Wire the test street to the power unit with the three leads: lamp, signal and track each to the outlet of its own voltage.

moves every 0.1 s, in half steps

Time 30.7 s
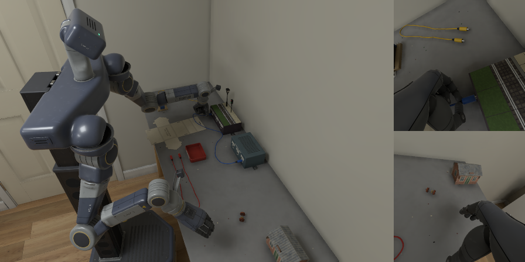C541 R496722387501596528593509465096t515488623i521606624m504606625r487607622l472604602e404711370 L510748577528594481545469416000t515463607i519448608m507455563r489457556l478458551e432702549

Lt504487493i502512493r500500501
L506498500t505481488i504518487m500500501l501500501
L511496499t506477484i504521483
L515496501
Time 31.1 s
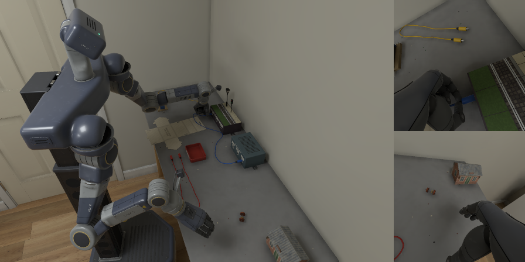C541 R495722387501596528593509465096t515488623i521606624m504606625r487607622l472604602e404712370 L510748577528594481546470416000t514462607i519448608m507455563r490457557l478458552e433702549

L518494502r500500499l500500499
L523494501m500500499
L525494502t507477484
L518496504
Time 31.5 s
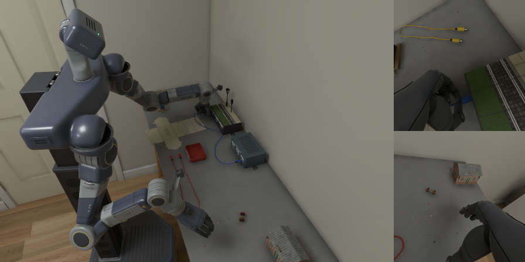C541 R495722387501596528593509465096t515488623i521606624m504606625r487607622l472604602e404712370 L512748577527594481546470417000t514461607i519448608m507455563r490457556l478458551e435701549

L515494505
hold
L516496503
hold
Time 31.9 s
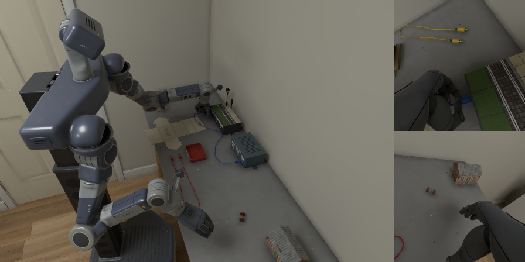C541 R495722387501596528593509465096t515488623i521606624m504606625r487607622l472604602e404712370 L512748578527594481546470417000t514461607i519448609m507455563r490457556l478458551e435701549

hold
L504496499t508475481i506524480
L493496496i506523480
L491498495t506482487i504516486m500500502r500501502l500501501
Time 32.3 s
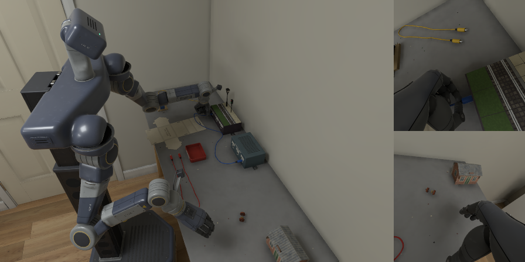C541 R496722387501596527593509464096t515488623i521606624m504606625r487607622l472604602e404712370 L511748577528594481545469416000t515461607i519448608m507455563r490457556l478458551e433702549

Lt504497495i501501495m500501507r500502506l501502505
Lt503507500i499489499m500500507l500501506
Lt502510500i498487500m500501509r500501508l501501507
Lt502511501i498487501
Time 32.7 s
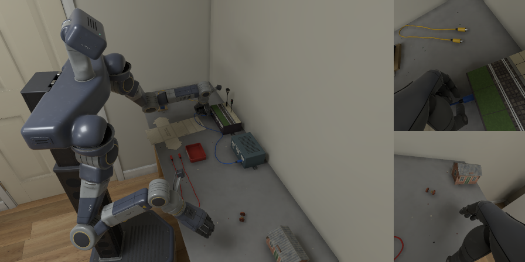C541 R496722387501596528593509464096t515488623i521606624m504606625r487607622l472604602e404711370 L511747577528594481545470416007t517468606i518437607m507456572r490459564l478460558e433702548

Lt500505501i499495501r500501503l501501503
Lt500501500i500500501r500500501
Li500502500
hold
L498496499
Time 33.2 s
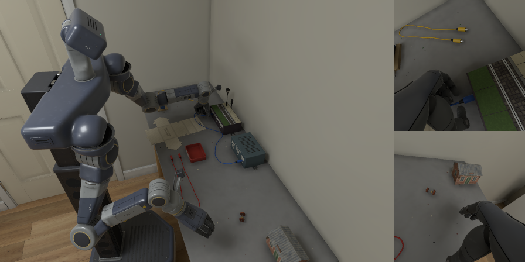C541 R496722387501596528593509465096t515488623i521606624m504606625r487607622l472604602e404711370 L511747577528594481545470416010t517471606i518435608m507457574r490460566l479461560e432702548

hold
hold
hold
L496490499
L496482499
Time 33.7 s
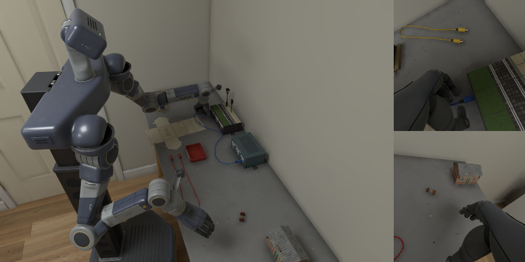C541 R496722387501596528593509465096t515488623i521606624m504606625r487607622l472604602e404711370 L511746577528594481545470416010t517471606i518435608m507457574r490460566l479461560e432702549

L496478499
L491474501500502500500
L482460517504512501500e485490518
L473450537509524503500e476486528
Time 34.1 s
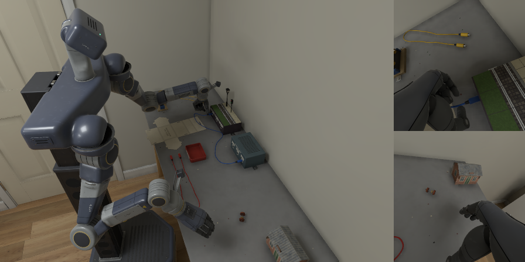C541 R496722387501596528593509465096t515488623i521606624m504606625r487607622l472604602e404711370 L509742578528594481544470415010t517471606i518435608m507457574r490460566l479461560e431701551

L466458564513536504500e463486530
L464472587516546503500e451488528
L467486599518550498500e442490523
L470502602518550496500e442494514
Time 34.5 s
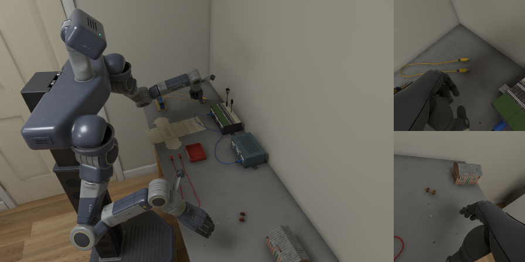C541 R496722387501596528593509465096t515488623i521606624m504606625r487607622l472604602e404712370 L501734597520597485512482402010t517471606i518435608m507457574r490460566l479461560e420699557

L472516602519550494500e447496507
L476526597518546491500e454496505
L481532582514538490500e467496504
L485534564510530489500e480498502
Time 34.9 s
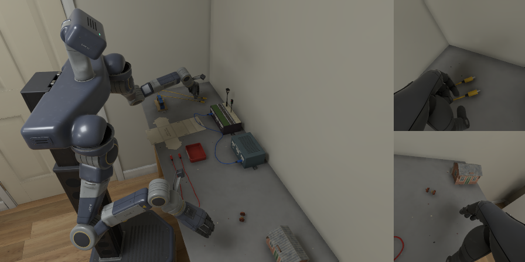C541 R496722387501596528593509465096t515488623i521606624m504606625r487607622l472604602e404712370 L496738616520597490481494402010t517471606i518435608m507457574r490460566l479461560e411697558

L490530543508520490500e488500498
L494524525506510494500
L497514508503504497500
L500504500
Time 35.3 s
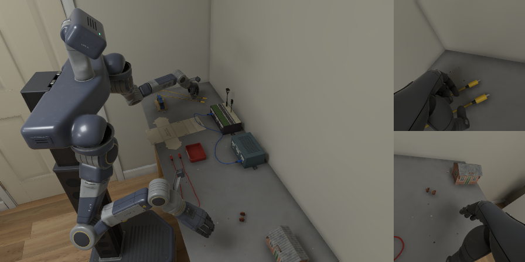C541 R496722387501596527593509465096t515488623i521606624m504606625r487607622l472604602e404711370 L495744625524597492468500405010t517471606i518435608m507457574r490460566l479461560e409697558

hold
hold
L515520494
L530540493
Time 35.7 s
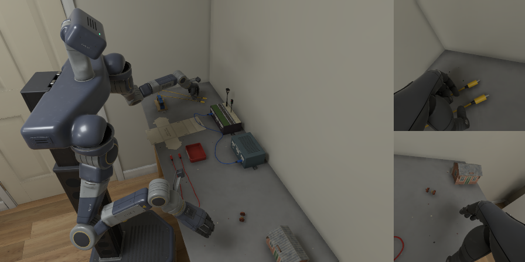C541 R496722387501596528593509465096t515488623i521606624m504606625r487607622l472604602e404711370 L496746625524597492468500405010t517471606i518435608m507457574r490460566l479461560e411697558

L523540493
L510530497
L501522498
L499514497
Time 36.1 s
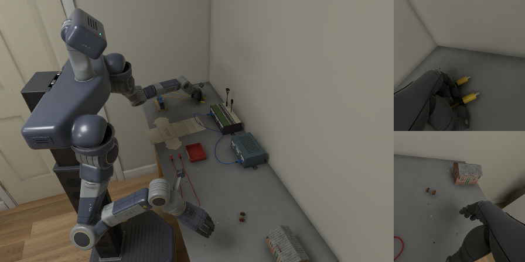C541 R496722387501596527593509465096t515488623i521606624m504606625r487607622l472604602e404711370 L500754624524597492468500405010t517471606i518435608m507457574r490460566l479461560e415698557

hold
Lt500499500
Li500502500
Lt500497499i500504499m500500498r500500498l500500498
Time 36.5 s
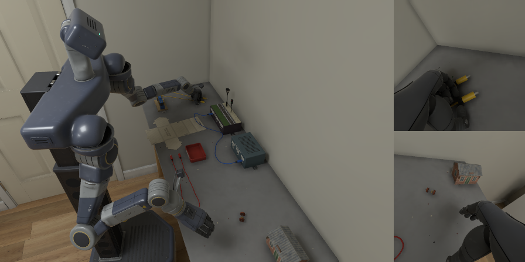C541 R496722387501596528593509465096t515488623i521606624m504606625r487607622l472604602e404711370 L500755624524597492468500405009t517471606i518436607m507457574r490460566l479461560e415698557

L498502499t500494498i501506498m500500497r500500497l501500497
Lt501494498i501506498m500500497
Lm500500497r500500497l501499497
Lt500497500i500503500m500500497r500500497
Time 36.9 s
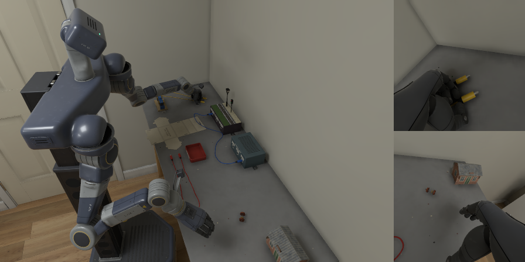C541 R496722387501596528593509465096t515488623i521606624m504606625r487607622l472604602e404711370 L500755624524597492468500405000t518465604i519442605m507457570r490460563l479461557e415698557

Lt500497500i500502500m500500497l500500498
Li500503500m500500497r500500497l500500498
Lt500497500i500503500m500500497l500500498
hold
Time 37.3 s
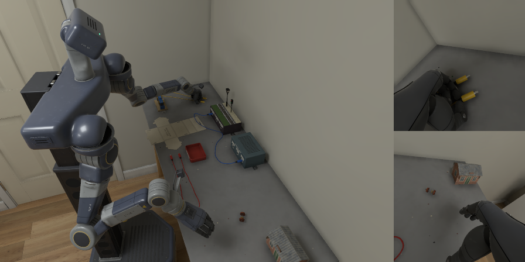C541 R496722387501596528593509465096t515488623i521606624m504606625r487607622l472604602e404711370 L500755624524597492468500405000t518462604i519444606m507457567r490460560l479460554e415698557

Lt500499500i500500499m500500501r500500501l500500501
Lt500501500i500498500m500500502
Lt500503500i500497500
Lt500504502i500497500
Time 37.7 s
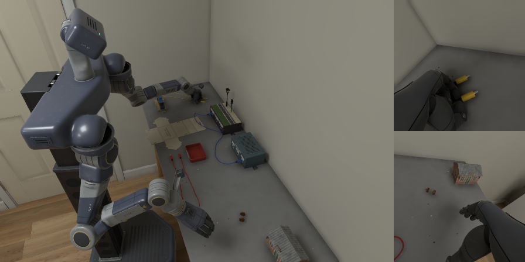C541 R496722387501596527593509465096t515488623i521606624m504606625r487607622l472604602e404711370 L500755624524597492468500405000t518463604i519443606m507457567r490460560l478460554e415698557

hold
Lt500503502
Lt500503501
Lt500503501
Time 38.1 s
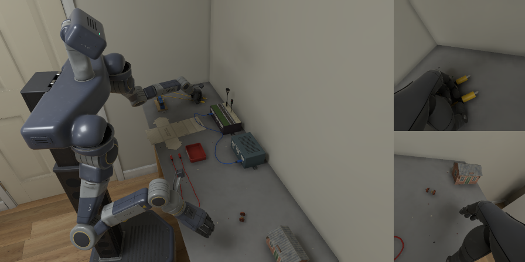C541 R496722387501596527593509465096t515488623i521606624m504606625r487607622l472604602e404711370 L500755624524597492468500405001t518465605i519441606m507457567r490460560l478460555e415698557

Lt500503500
hold
L499496497t500502499
L499494497t499499502i499501502m499500507r500500506l500501505
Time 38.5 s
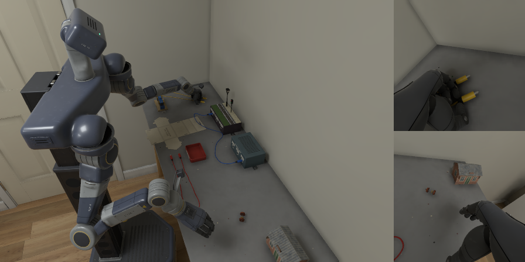C541 R496722387501596527593509465096t515488623i521606624m504606625r487607622l472604602e404711370 L500755624524597492468500405003t518467604i519441606m507457568r490460560l478460555e415698557

L500494500t499497502i499502502
Li500503502
L498496499t500497500i501504500
Lt500497500i501505500
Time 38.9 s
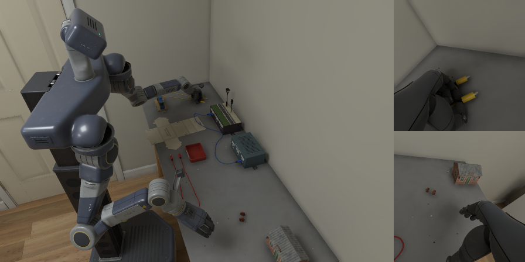C541 R496722387501596527593509465096t515488623i521606624m504606625r487607622l472604602e404711370 L500754624524597492468500405000t517464606i519443608m506457574r490460566l478461559e415698557

Li500505500
Lt500501500i499500500
Lt500500498i500501498m500500499r500500499
Lt501496497i501506497m500500497r500500497l501499498
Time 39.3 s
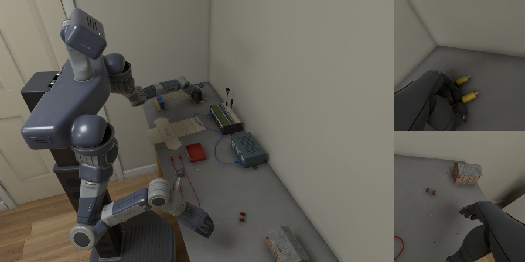C541 R496722387501596527593509465096t515488623i521606624m504606625r487607622l472604602e404711370 L500754624524597492468500405000t517464606i519445608m506457574r490460566l478461560e415698557

Lt501493497i502508497
Lm500500497r500500497l501499497
Lm500500497r500500497
Lm500500497r500500497l500500498
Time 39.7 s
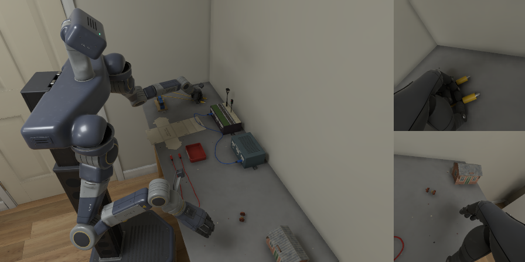C541 R496722387501596527593509465096t515488623i521606624m504606625r487607622l472604602e404711370 L500754624524597492468500405000t518463606i520447608m506457570r490460562l479460557e415698557

Lt501493497m500500497r500500497l500500498
Lm500500497r500500497l500500498
Lt501492496i500507496m500500497l500499498
L498490499t501489494i500509494m500500497r500499497l500499498
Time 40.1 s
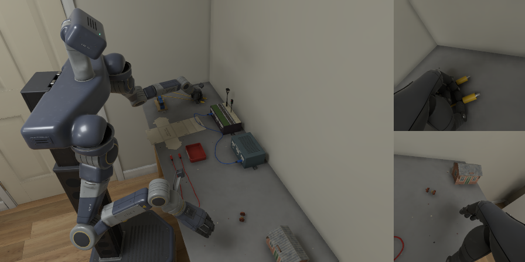C541 R496722387501596527593509465096t515488623i521606624m504606625r487607622l472604602e404711370 L500754624524597492468500405000t518463606i520447608m506457566r490460559l479460554e415698557

L498484499i501510494l500499498
L499476497m500499498l500499498
L498470493500498500500t502491495i500508495r499499499e492494506
L489458475497490501500r499498499e484502499
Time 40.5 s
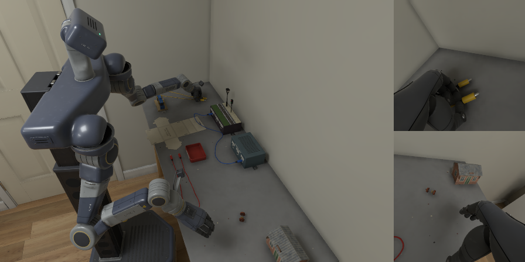C541 R496722387501596527593509465096t515488623i521606624m504606625r487607622l472604602e404711370 L500751624524597492468500405000t517462606i519448608m506456564r490459557l478459552e414697558

L481448451494480500500t502490495i502509495e478516484
L483446420491472501500e482526473
L486450398491468501500e493530466
L492462385491468501500t502489494i502510494m500499499e503532461
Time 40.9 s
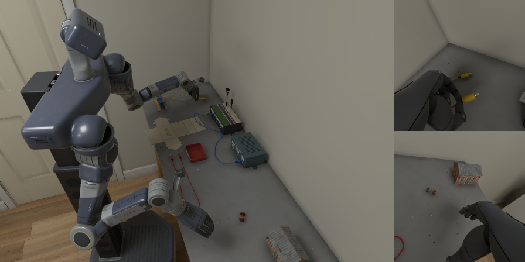C541 R496722387501596527593509465096t515488623i521606624m504606625r487607622l472604602e404712370 L497739608526596491487495401000t517462607i519448608m506456563r490457556l478458551e410703552

L499476379491468501500e513530460
L506492377491468501500e522526461
L507502378489468501500e525524462
L507514378489468501500e528524461
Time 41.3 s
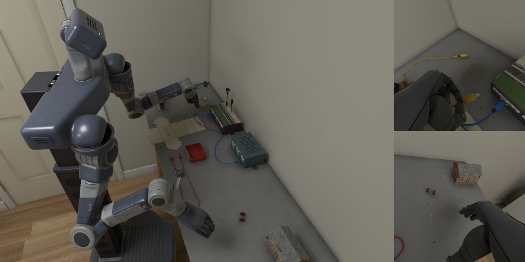C541 R496722387501596528593509465096t515488623i521606624m504606625r487607622l472604602e404711370 L498736582528596492512488401000t517462607i520448608m506455563r490457556l478458551e413709543

L508524382492468499500e528522461
L506532401492470499500e523516463
L503534423492474499500e518512470
L498532449492482499500
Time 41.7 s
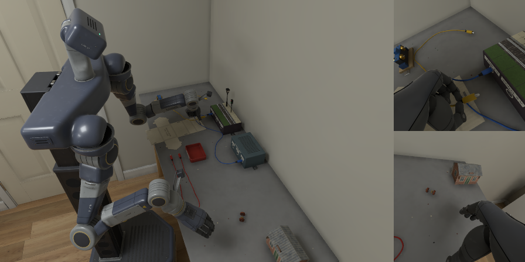C541 R496722387501596528593509465096t515488623i521606624m504606625r487607622l472604602e404711370 L499742560531595493534482408000t517462607i520448608m506455563r490457556l478458551e418713535

L498526470494488498500
L497514484498492499500
hold
L498500499
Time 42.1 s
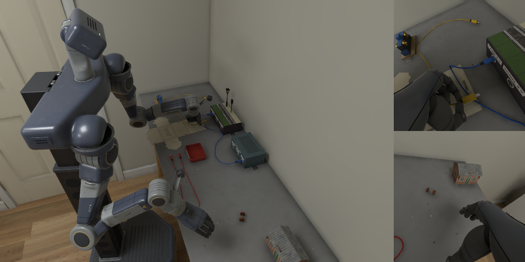C541 R496722387501596528593509465096t515488623i521606624m504606625r487607622l472604602e404711370 L499746556532595493539480410000t517462607i520448608m506455563r490457556l478458551e419714533

hold
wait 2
L516502508494498511500
L535504516489498521500
L542504519487498525500
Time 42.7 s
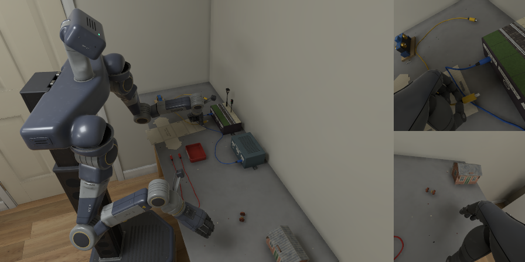C541 R495722387501596528593509465096t515488623i521606624m504606625r487607622l472604602e404711370 L503747557524596489542479411000t517462607i520448608m506455563r490457556l478458551e426710538

L541504516487496525500
L534498512
L525496508499500504500
L511498504500500500500
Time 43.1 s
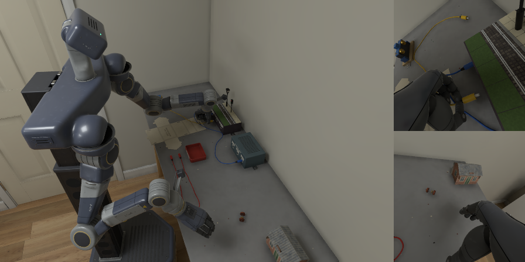C541 R496722387501596528593509464096t515488623i521606624m504606625r487607622l472604602e404711370 L510748560512598484546480413000t517462607i520448608m506455563r490457556l478458551e439703543

hold
hold
L497498501
hold
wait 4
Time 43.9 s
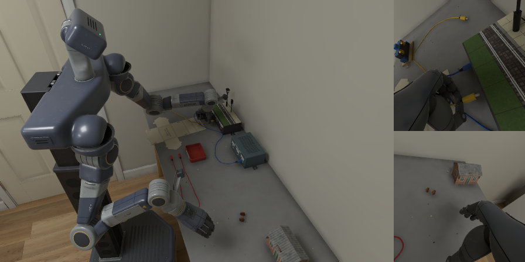C541 R496722387501596528593509465096t515488623i521606624m504606625r487607622l472604602e404711370 L511747560513598484546480413000t517462607i520448608m506455563r490457556l478458551e439703544

L501500503501502496500
L505500504504504493500
L511498504
L514498503501500498500
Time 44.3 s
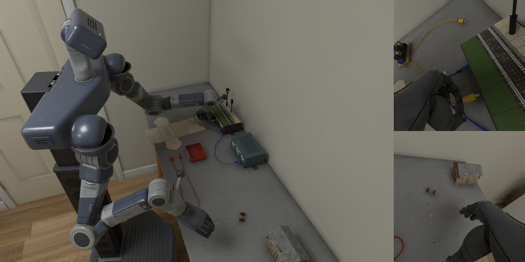C541 R496722387501596528593509465096t515488623i521606624m504606625r487607622l472604602e404711370 L512748561515598485544480412000t517462607i520448608m506455563r490457556l478458551e439703543

L515498505e514488509
L513500506
L508498503
hold
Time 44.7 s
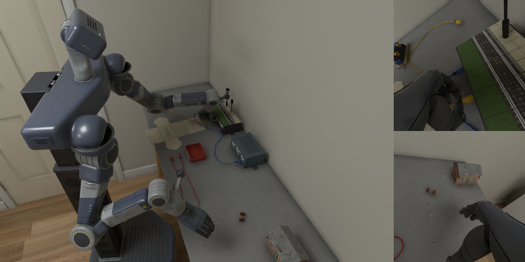C541 R496722387501596528593509465096t515488623i521606624m504606625r487607622l472604602e404712370 L515748562515598485544480413000t516462607i520448608m506455563r490457556l478458551e441702545

hold
hold
L506498500t504483489i503515489m500500501
L509496499t505477484i504520484
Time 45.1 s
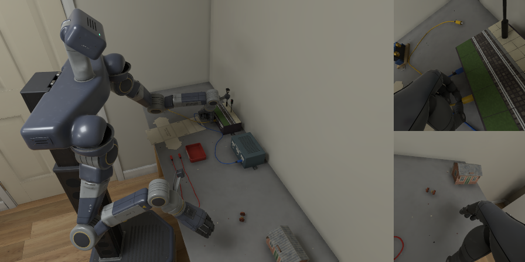C541 R496722387501596528593509465096t515488623i521606624m504606625r487607622l472604602e404712370 L515748562515598485544480413000t516462607i519448608m506455563r490457556l478458551e442701545

L513496498
L516496501i505521484
L516496501m500500499
L519496500i505521483
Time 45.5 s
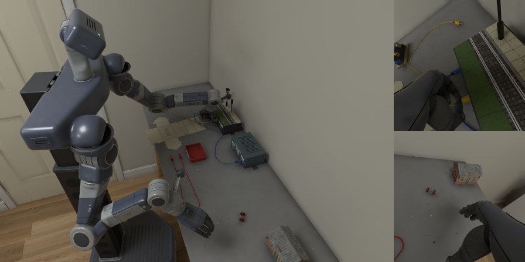C541 R495722387501596528593509465096t515488623i521606624m504606625r487607622l472604602e404712370 L516748562515598485545480413000t515461607i519447608m506455563r490457556l478458551e444700545

L516496501
L515496505
hold
hold
hold
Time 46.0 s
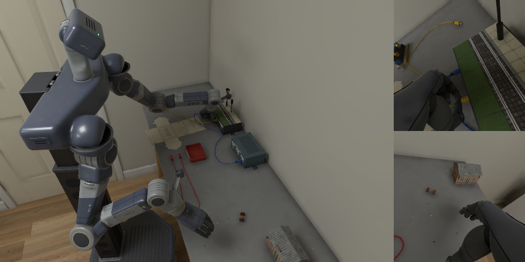C541 R495722387501596528593509465096t515488623i521606624m504606625r487607622l472604602e404712370 L517748562515598485545480413000t514461607i519447608m506455562r490457556l478458551e444700545

L502496501t508476482i506523481
L492496497
L491498497t506483488i504516487m500500502r500501502l501501501
Lt504497496i501501496m500501507r500501504l501502505
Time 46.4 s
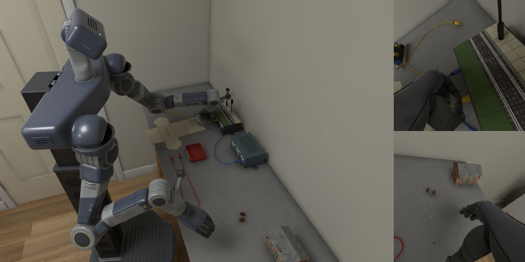C541 R496722387501596528593509464096t515488623i521606624m504606625r487607622l472604602e404712370 L516748562516598485544480412000t515461607i519447608m506455563r490458556l478458552e442701544

Lt503508500i499489499m500501507r500502508l500501505
Lt502510500i498487500m500501509l500501504
Lt501511501i498487501r500501505
Lt500505501i499496501m500501504l500500502
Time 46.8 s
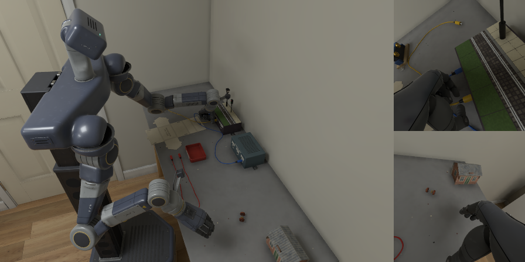C541 R496722387501596528593509464096t515488623i521606624m504606625r487607622l472604602e404712370 L516747562516598485544480412010t518470606i518435608m506456573r490460564l478460557e442701544

Lt500501500m500500502r500500502
Lt500499500
Ll501500501
L496496499
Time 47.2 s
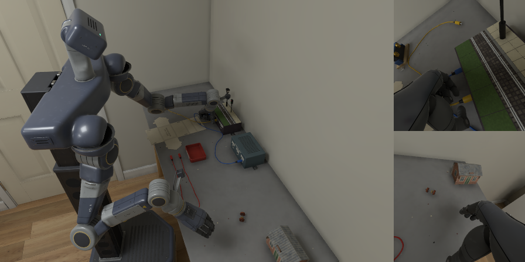C541 R496722387501596528593509465096t515488623i521606624m504606625r487607622l472604602e404712370 L516747562516598485544480412011t518471606i517435608m506457574r490460566l478460559e442701544

hold
Ll500501501
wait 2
L498492499
L498482499l501500500
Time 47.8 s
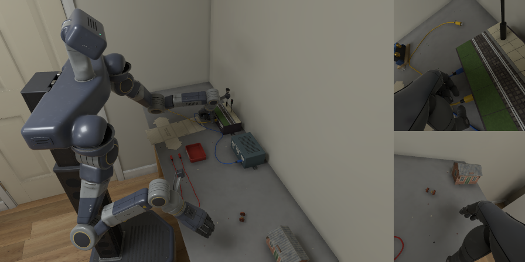C541 R496722387501596528593509465096t515488623i521606624m504606625r487607622l472604602e404712370 L515746562516598485544480412010t518471606i517435608m506457574r490460566l478461560e442701544

L496476501
L490474503501502498500
L479466525504510495500e471500518
L467458554509522492500e449502527
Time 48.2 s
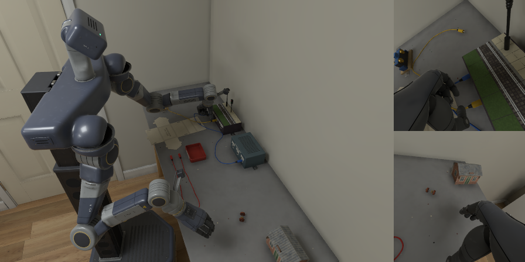C541 R496722387501596528593509465096t515488623i521606624m504606625r487607622l472604602e404712370 L513739566517598486538481410010t518471606i517435608m506457574r490460566l479461560e439701546

L462460586511532491500e435502531
L465470611511538491500e432498532
L471482623511538493500e437492529
L477492625511538493500e446486528
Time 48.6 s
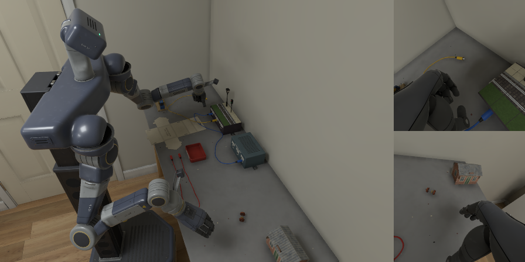C541 R496722387501596528593509465096t515488623i521606624m504606625r487607622l472604602e404712370 L506734591520597489511487401010t518471606i517435608m506457574r490460566l479461559e425701553

L479502624510540495500e455482527
L481508625508538494500e468480527
L482518623508536494500e478476526
L483526619509534492500e487474525
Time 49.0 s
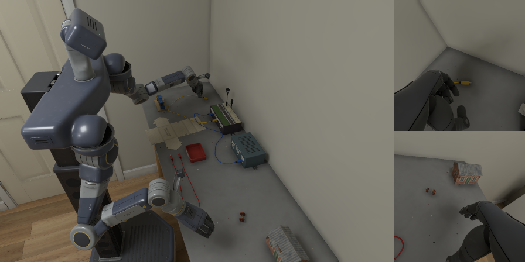C541 R496722387501596528593509465096t515488623i521606624m504606625r487607622l472604602e404712370 L502737618520597490481494402010t518471606i517435608m506457574r490460566l479461559e417696559

L485530600509526492500e497476520
L486530580507518492500
L490526554504512493500
L494522532504506493500
